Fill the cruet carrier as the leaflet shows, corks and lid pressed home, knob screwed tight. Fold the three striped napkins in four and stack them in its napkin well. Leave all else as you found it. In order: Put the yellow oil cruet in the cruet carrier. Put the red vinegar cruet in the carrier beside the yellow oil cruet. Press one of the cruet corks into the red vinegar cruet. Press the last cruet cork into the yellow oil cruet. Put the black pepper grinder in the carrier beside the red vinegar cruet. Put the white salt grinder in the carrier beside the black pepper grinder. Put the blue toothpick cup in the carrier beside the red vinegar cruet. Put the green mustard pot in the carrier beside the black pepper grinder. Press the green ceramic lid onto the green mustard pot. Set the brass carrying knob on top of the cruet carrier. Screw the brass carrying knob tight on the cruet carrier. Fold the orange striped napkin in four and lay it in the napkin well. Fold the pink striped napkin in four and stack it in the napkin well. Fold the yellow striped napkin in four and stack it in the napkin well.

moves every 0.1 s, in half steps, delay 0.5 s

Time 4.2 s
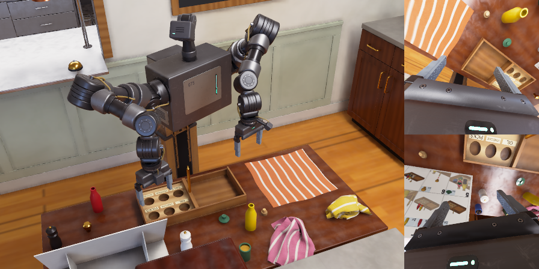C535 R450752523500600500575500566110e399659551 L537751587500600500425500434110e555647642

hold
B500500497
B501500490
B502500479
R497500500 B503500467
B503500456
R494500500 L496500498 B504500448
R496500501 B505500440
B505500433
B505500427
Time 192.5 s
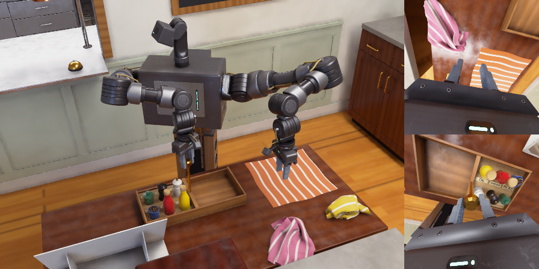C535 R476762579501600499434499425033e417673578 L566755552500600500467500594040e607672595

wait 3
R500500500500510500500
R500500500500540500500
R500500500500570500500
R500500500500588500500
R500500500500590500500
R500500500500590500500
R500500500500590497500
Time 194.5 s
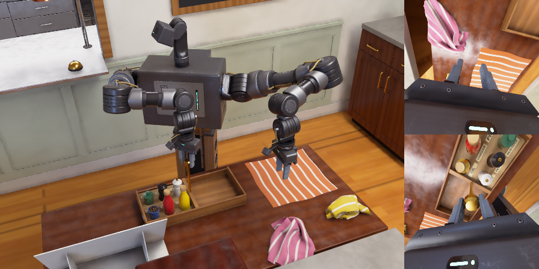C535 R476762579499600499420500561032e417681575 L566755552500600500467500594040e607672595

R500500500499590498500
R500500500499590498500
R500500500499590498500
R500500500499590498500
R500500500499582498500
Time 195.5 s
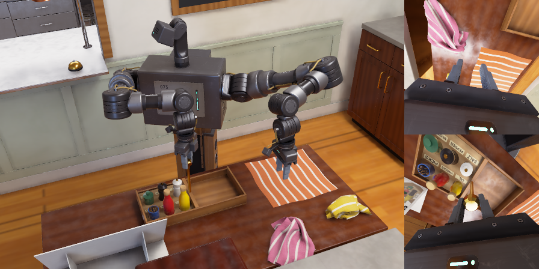C535 R476762579499600500554500584032e417685574 L566755552500600500467500594040e607672595

hold
hold
hold
hold
R498500501500486500500
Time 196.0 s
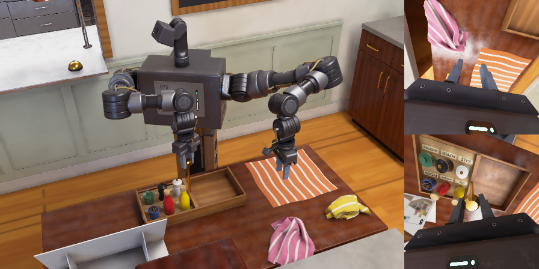C535 R476762579499600500566500575034e417685574 L566755552500600500467500594040e607672595

R498500501500440500500
R500500500500396500500
R500500500498370501500
R499500498498364501500
R500498500498362501500
R500498500501364502500
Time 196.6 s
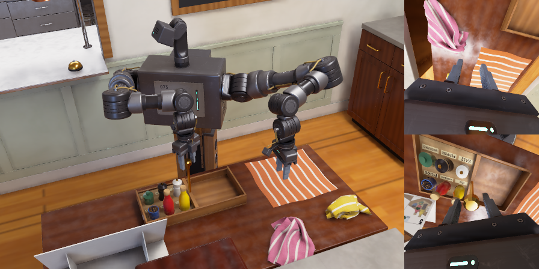C535 R476762579499600500561500579050e417684574 L566755552500600500467500594040e607672595

R498500501501364502500
R497500500500364500500
R499500498500364500500
R500500500498364501500
R501498502498364501500
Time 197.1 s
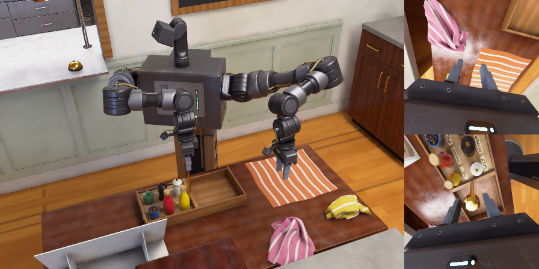C535 R476762578499600499461501592050e417680576 L566755552500600500467500594040e607672595

R501500502500366500500
R500500500500366500500
R500500500500378500500
R497498500500422500500
hold
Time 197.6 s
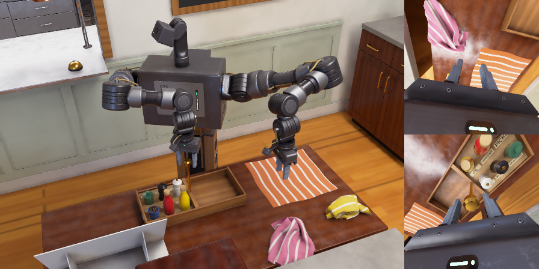C535 R475762578500600498400500505050e417676577 L566755552500600500467500594040e607672595

hold
R501500502
hold
hold
hold
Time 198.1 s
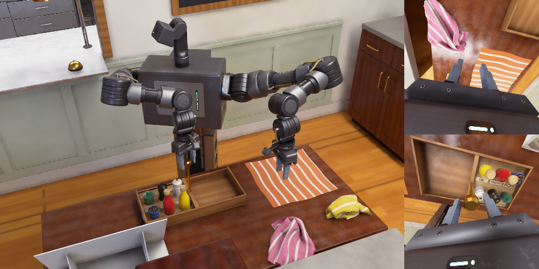C535 R476762578501600499434500425050e416673578 L566755552500600500467500594040e607672595

R500500500500500500496
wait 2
R498500501500500500496
hold
R498500501500500500496
hold
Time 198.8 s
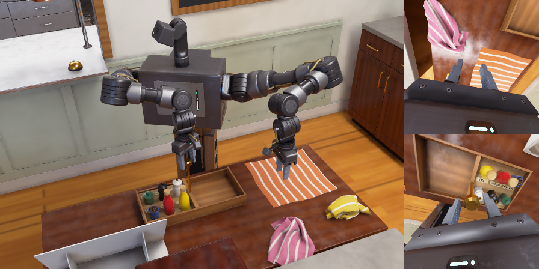C535 R476762579501600499434500425050e417674578 L566755552500600500467500594040e607672595

R500500500500500500496
hold
R500500500500500500496
hold
R500500500500500500496
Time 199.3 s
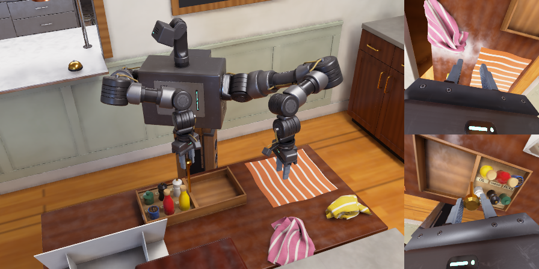C535 R476762579501600499434500425039e416674578 L566755552500600500467500594040e607672595

hold
R500500500500500500496
hold
hold
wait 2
R500500500500510500500
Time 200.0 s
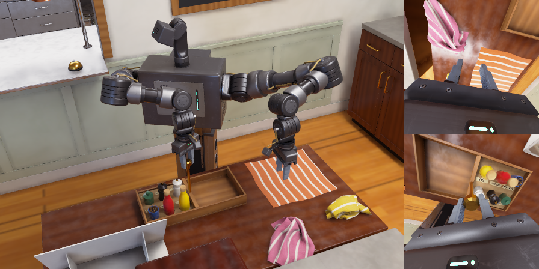C535 R476762579501600499434500425032e417674578 L566755552500600500467500594040e607672595

R500500500500540500500
R500500500500570500500
R500500500500586500500
R500500500500590500500
R500500500500590500500
R498500501499592498500
R498500501499592498500
R498500501500590500500
R500500500502590499500
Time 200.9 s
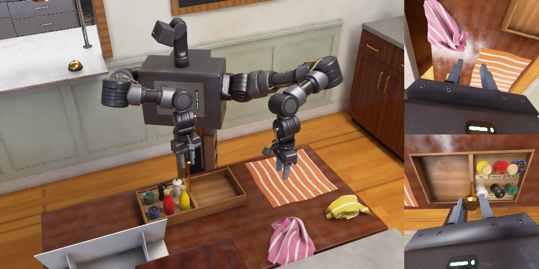C535 R476762579500600498408500461032e417676577 L566755552500600500467500594040e607672595

R500500500500590497500
R500500500500592497500
R500500500499592498500
R500500500499590498500
R500500500499590498500
